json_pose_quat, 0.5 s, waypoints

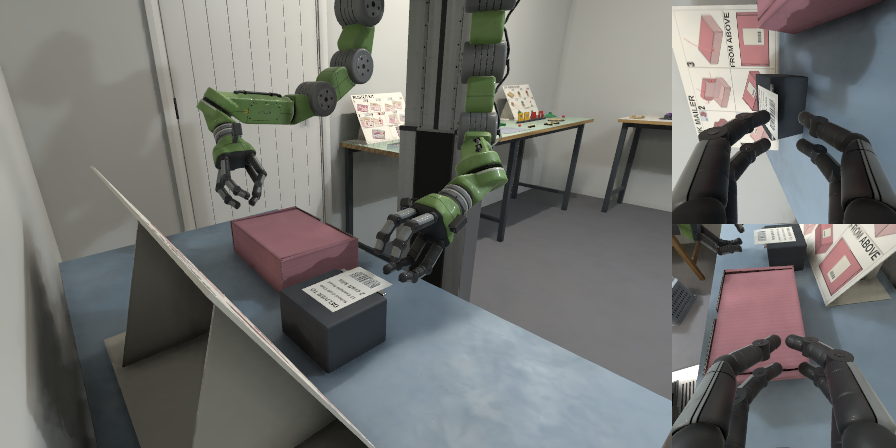R 622 -64 927, 20 67 -71, 96 -28 1, 4, tips 18 -10 147, 18 10 146, -18 25 146, -18 -10 146. L 604 308 884, 89 -15 -43, -42 7 -90, 30, tips 18 23 147, 18 -23 147, -18 -23 146, -18 23 147. Base. Camera 1073 624 1169, -68 -64 -36, -68 73 -2
{"right": {"position": [0.622, -0.064, 0.927], "rotation": [0.223, -0.738, -0.558, -0.306], "gripper": 0.004, "thumb": [0.018, -0.010, 0.147], "index": [0.018, 0.010, 0.146], "middle": [-0.018, 0.025, 0.146], "ring": [-0.018, -0.010, 0.146]}, "left": {"position": [0.604, 0.308, 0.884], "rotation": [0.347, -0.546, 0.644, -0.408], "gripper": 0.030, "thumb": [0.018, 0.023, 0.147], "index": [0.018, -0.023, 0.147], "middle": [-0.018, -0.023, 0.146], "ring": [-0.018, 0.023, 0.147]}, "base": [0.000, 0.000, 0.000]}

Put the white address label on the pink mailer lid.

{"right": {"position": [0.622, -0.065, 0.927], "thumb": [0.018, -0.010, 0.146], "middle": [-0.018, 0.016, 0.146], "ring": [-0.018, -0.010, 0.147]}, "left": {"position": [0.641, 0.305, 0.879], "rotation": [0.344, -0.549, 0.644, -0.408], "gripper": 0.010, "thumb": [0.018, 0.012, 0.147], "index": [0.018, -0.015, 0.147], "middle": [-0.018, -0.016, 0.146], "ring": [-0.018, 0.014, 0.147]}}
